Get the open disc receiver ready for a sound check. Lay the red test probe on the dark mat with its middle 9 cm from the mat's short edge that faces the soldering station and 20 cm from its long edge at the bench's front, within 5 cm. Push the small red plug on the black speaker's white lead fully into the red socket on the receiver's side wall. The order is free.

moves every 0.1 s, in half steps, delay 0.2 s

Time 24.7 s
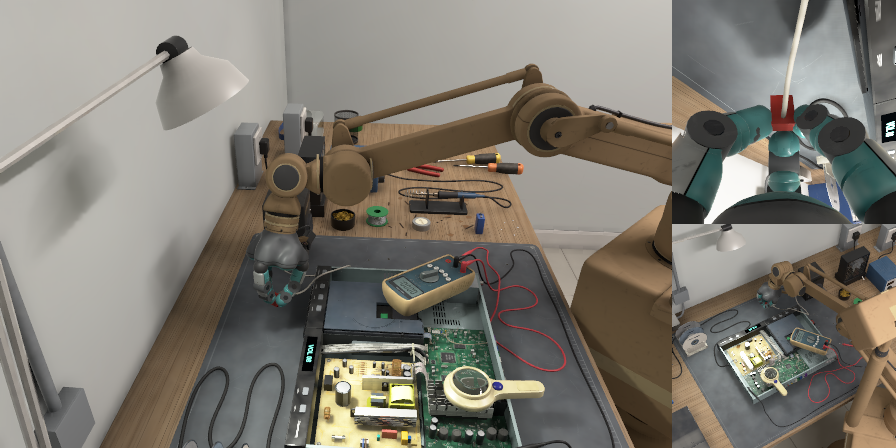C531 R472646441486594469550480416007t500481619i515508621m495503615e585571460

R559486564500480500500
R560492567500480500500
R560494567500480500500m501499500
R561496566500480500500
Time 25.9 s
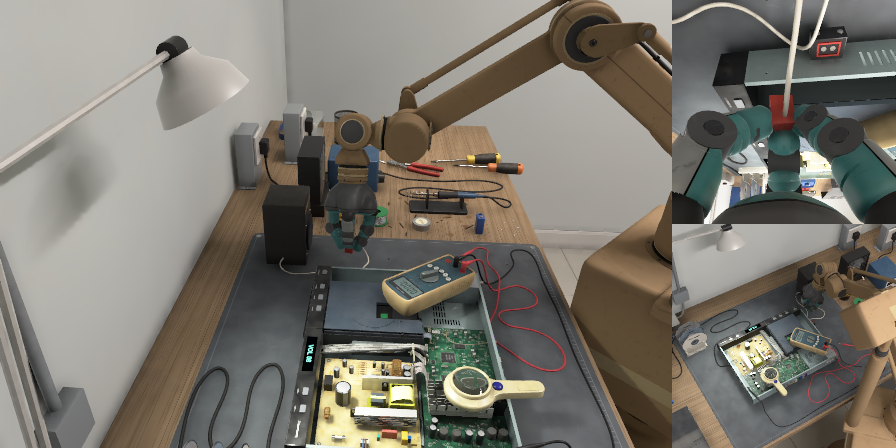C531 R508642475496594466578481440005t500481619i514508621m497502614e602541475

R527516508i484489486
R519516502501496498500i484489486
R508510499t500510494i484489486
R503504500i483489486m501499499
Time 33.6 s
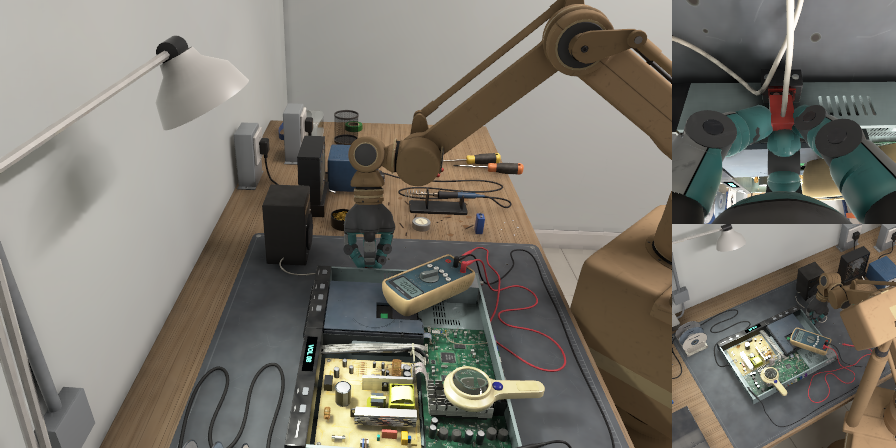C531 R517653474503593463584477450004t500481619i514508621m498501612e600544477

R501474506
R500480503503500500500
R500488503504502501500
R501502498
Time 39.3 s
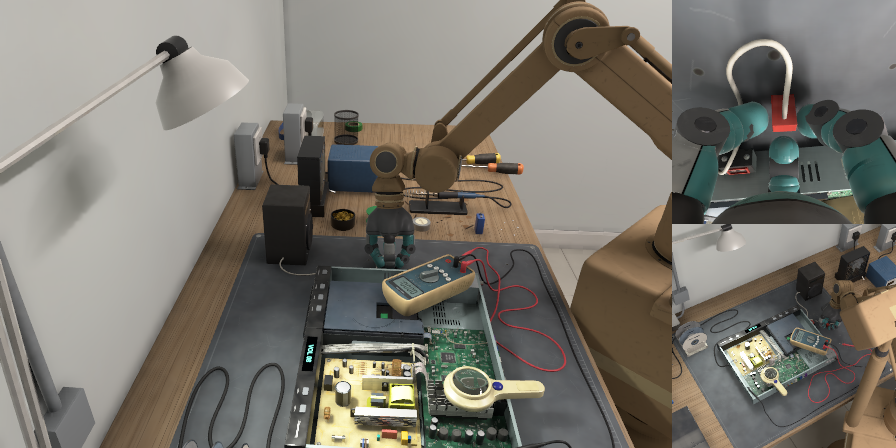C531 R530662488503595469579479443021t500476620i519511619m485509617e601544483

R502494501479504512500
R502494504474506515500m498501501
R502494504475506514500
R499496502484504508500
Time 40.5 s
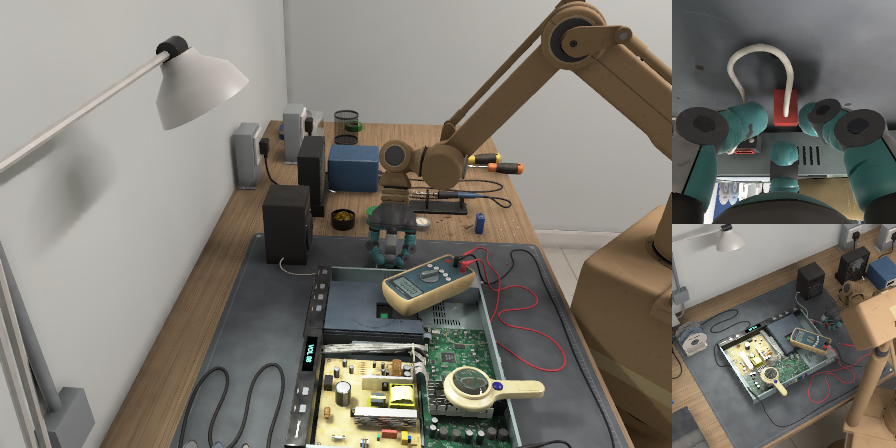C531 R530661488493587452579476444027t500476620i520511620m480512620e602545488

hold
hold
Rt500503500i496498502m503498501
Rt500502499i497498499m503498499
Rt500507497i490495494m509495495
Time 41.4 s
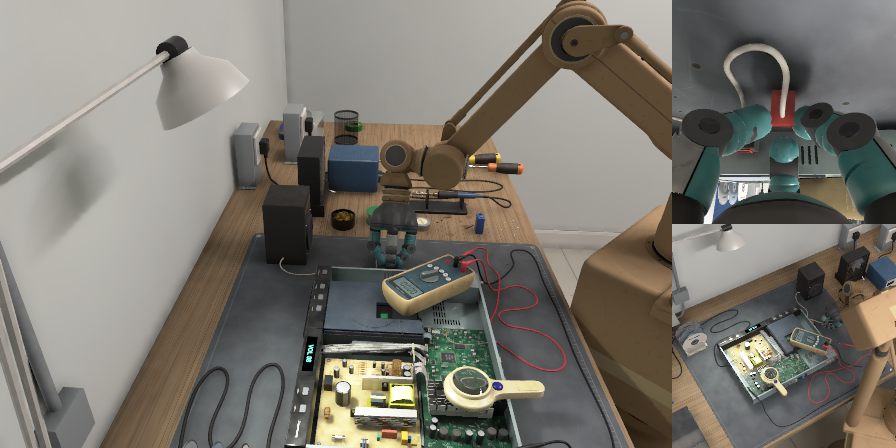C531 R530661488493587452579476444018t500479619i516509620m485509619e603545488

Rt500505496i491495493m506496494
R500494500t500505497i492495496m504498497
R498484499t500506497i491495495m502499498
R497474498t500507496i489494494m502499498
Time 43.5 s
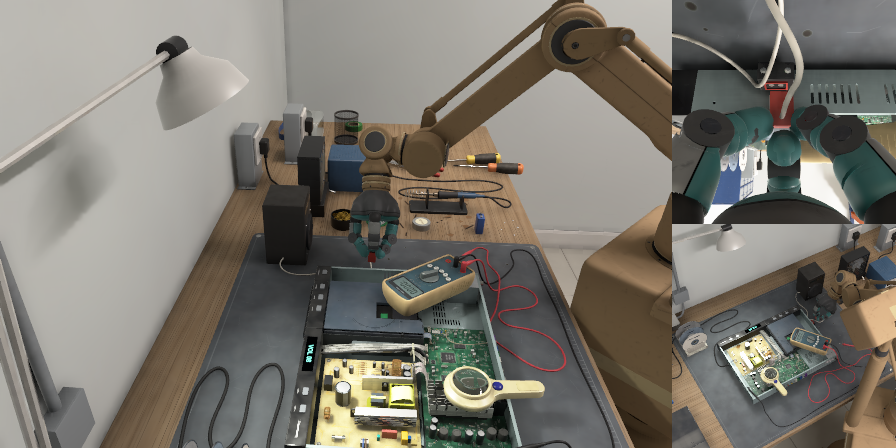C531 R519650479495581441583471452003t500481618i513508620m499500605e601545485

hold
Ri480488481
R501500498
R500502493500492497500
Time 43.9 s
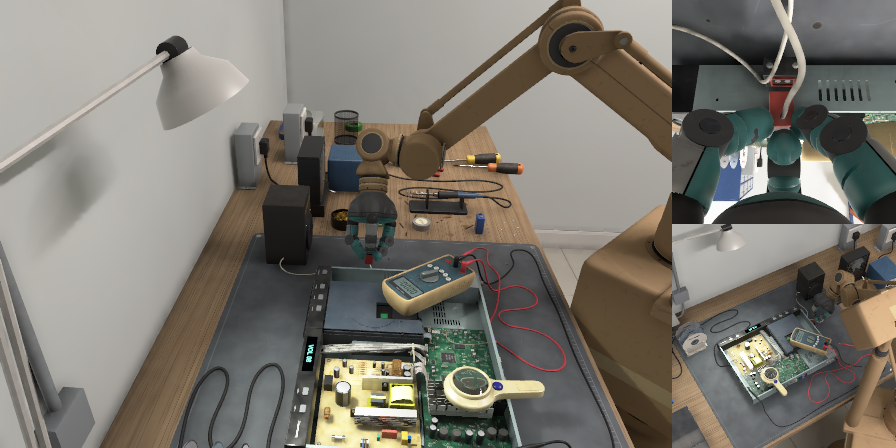C531 R518650478495580440583470453003t500481617i514508620m500500606e600546485

R499506484498484493500i480487480
R498510483498484493500
R498512486498488496500
R500510493
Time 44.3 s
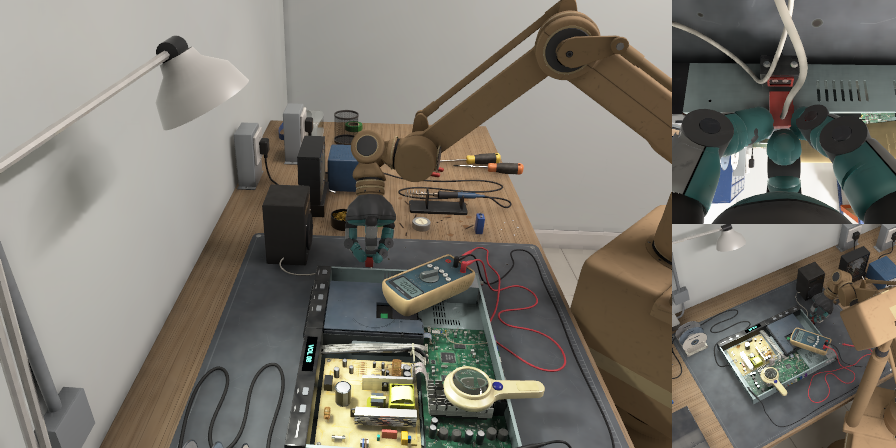C531 R518651476501579439585467459003t500481617i514508620m500500606e599548484

R501510496
R501510498
R501510498
R500510497
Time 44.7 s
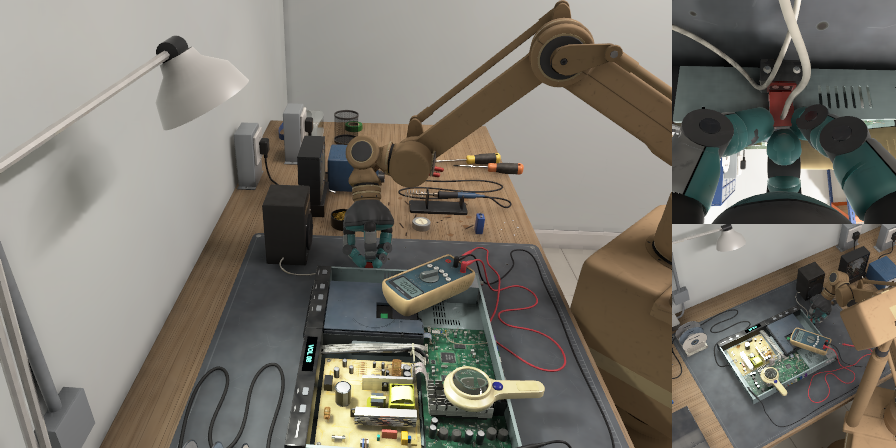C531 R518653475504579439586466463003t500481617i514508620m500500606e597551484

R500506497t500511493i480487479
R501508496
R501510496i480487479
Ri480487479
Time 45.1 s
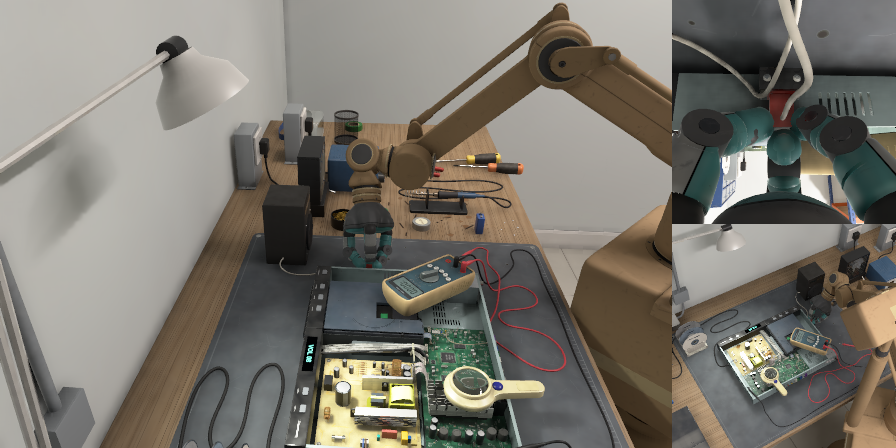C531 R518654475504579439586466462002t500481617i513508620m500500606e596552484

Ri480487479
Ri480487479
Ri480487479
Ri480487479
R500502497i480487479
R500496497i480487479
R500494497i480487479
Ri480487479m499500501
Ri480487479
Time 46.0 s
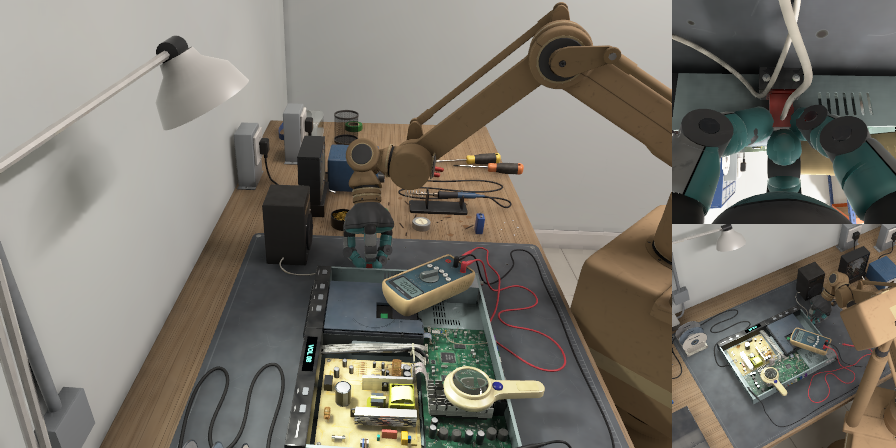C531 R518654475504579439586466462003t500481617i513508619m500500606e597552484

Ri480486479
Rt500509495i484489485
Rt500503498i494496495m500500501
Rt500499500i500500499m499500500
Ri501501498
Rt500499500m498501500
Rt500499500i501500498
Rt500496500i503502499m494503503
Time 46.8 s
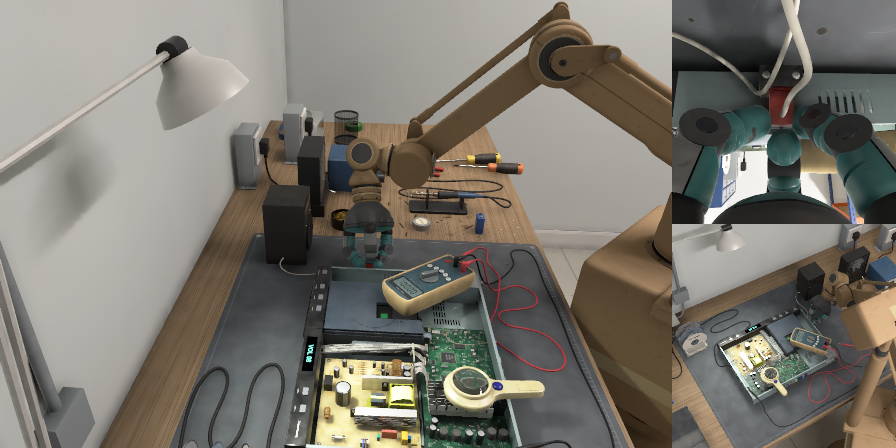C531 R518654475504579439586466462006t500479618i516509620m500500605e597551484

Ri504502499
Rt500496500
Ri502501500
R500496500
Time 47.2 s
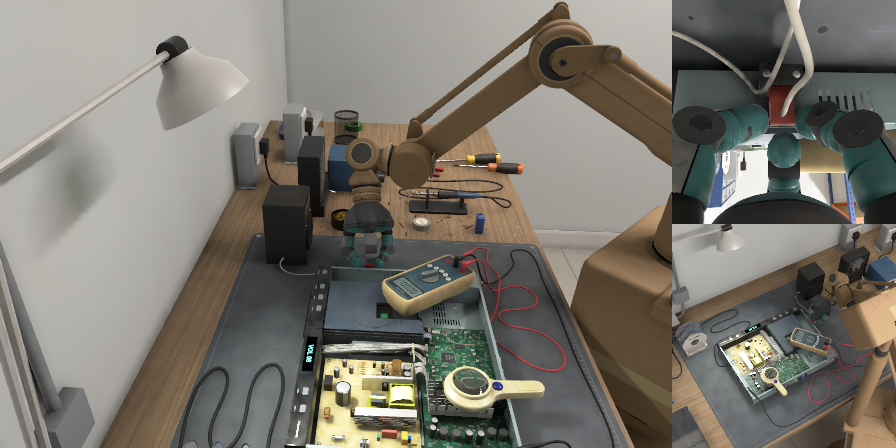C531 R518653475504579439586466462013t500476617i518510618m495503607e597551484

R502486501
R502474501
R502460504t500500501i502501501m493504506
R501448508i503502501m489507508
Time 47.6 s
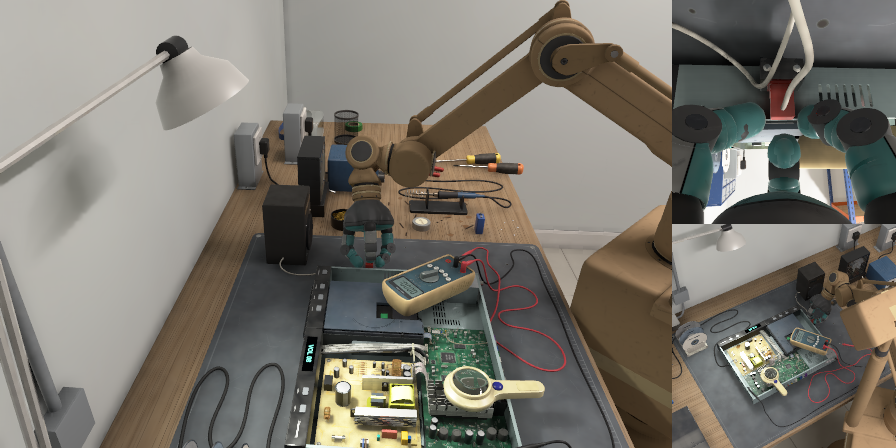C531 R518652475504579439586466463016t500474618i519511618m494504608e597551484

R502436514t500500501m487507509
R503432520t500500501i502501501m489506507
R504434525m492504504
R502438527i501501501
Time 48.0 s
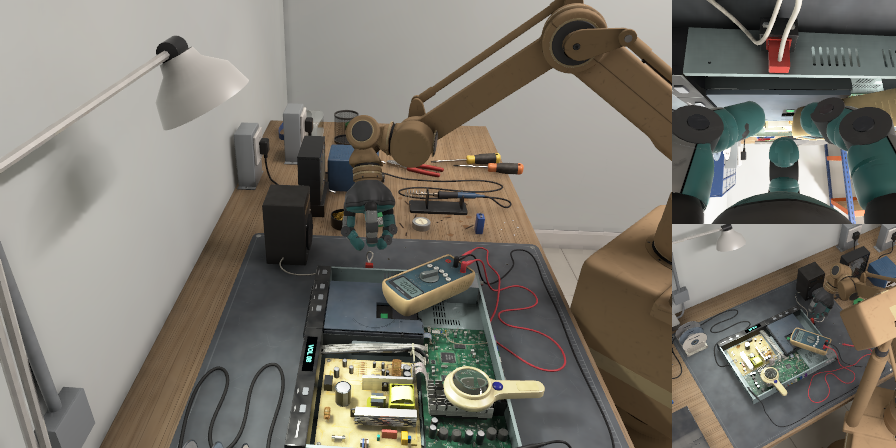C531 R518640477504579439586466462026t500474619i522512619m484509616e601545483

R502444524m497502501
R503450520m498501501
R502458517
R502464514
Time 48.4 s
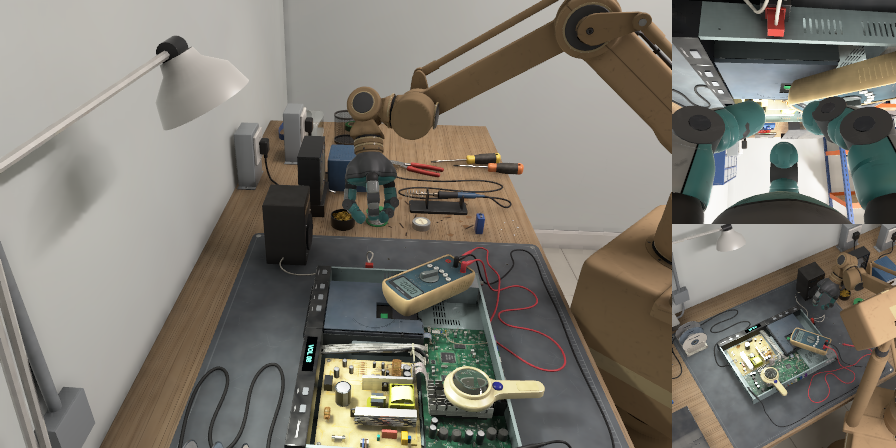C531 R518628482504579439586466462031t500474619i522513620m478513619e606539484

R501478508
hold
hold
hold
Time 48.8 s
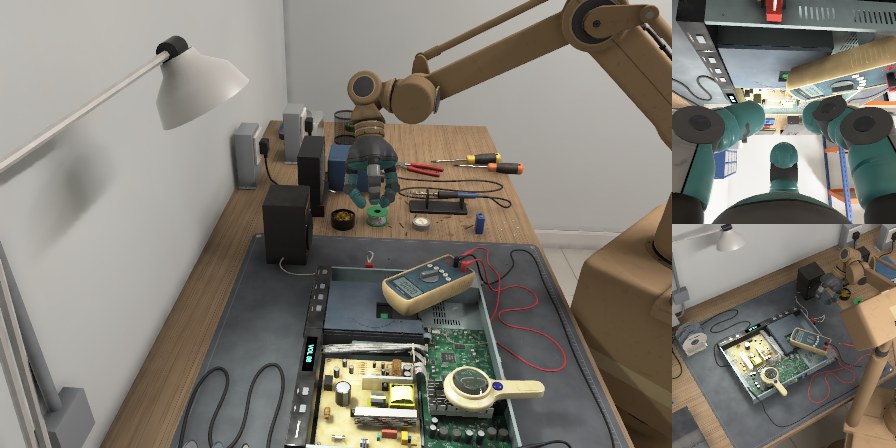C531 R519622485504579439586466463031t500474619i523513620m478513619e608537484

hold
hold
hold
hold
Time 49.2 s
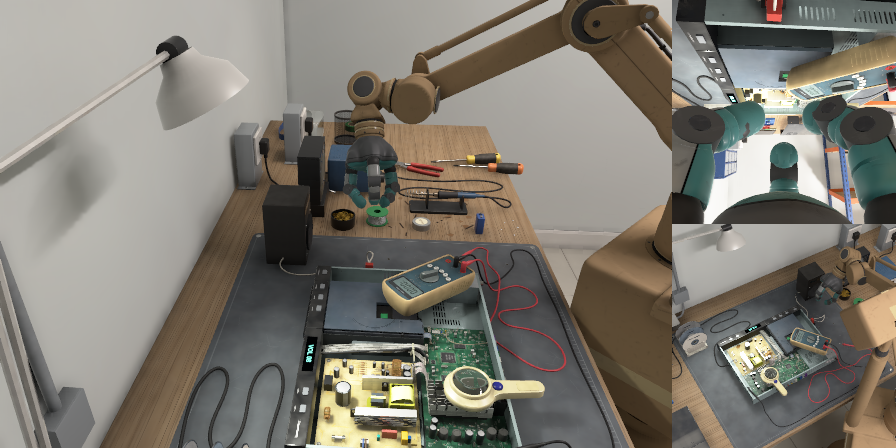C531 R519622485504579439586466463031t500474619i523513620m478513619e608537485

hold
hold
hold
hold
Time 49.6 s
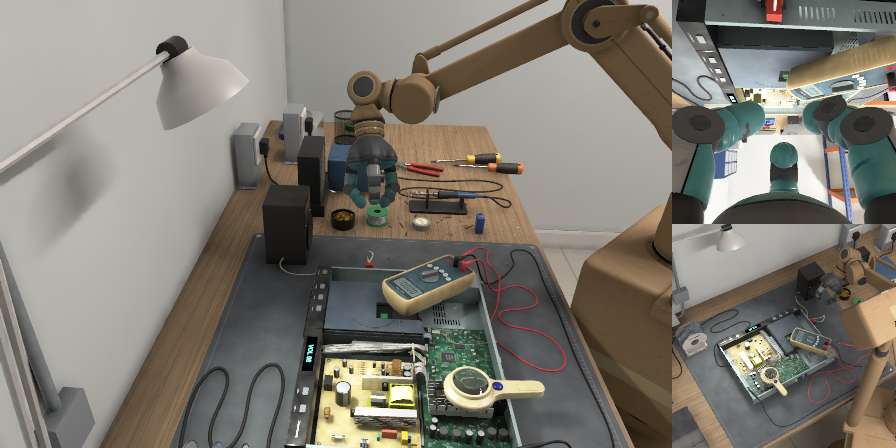C531 R519622485504579439586466463031t500474619i523513620m478513619e608537485

done
